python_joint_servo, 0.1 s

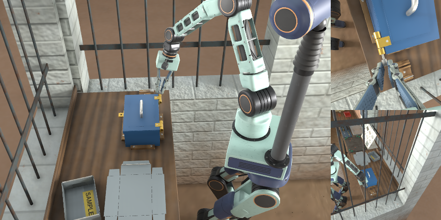R joints 47 28 19 110 9 39 -148, 472 -191 108, 19 18 -97, 91 33 24, 11. Torso joints 349. Base. Camera 44 1088 1186, 22 -71 -67, -96 -30 -1
arm.servo_j([0.827, 0.487, 0.335, 1.920, 0.154, 0.686, -2.576])
arm.gripper.move(0.011)
torso.move(0.349)
base.move(0.000, 0.000, 0.000)

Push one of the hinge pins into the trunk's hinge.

arm.servo_j([0.824, 0.480, 0.337, 1.934, 0.156, 0.681, -2.572])
arm.gripper.move(0.000)
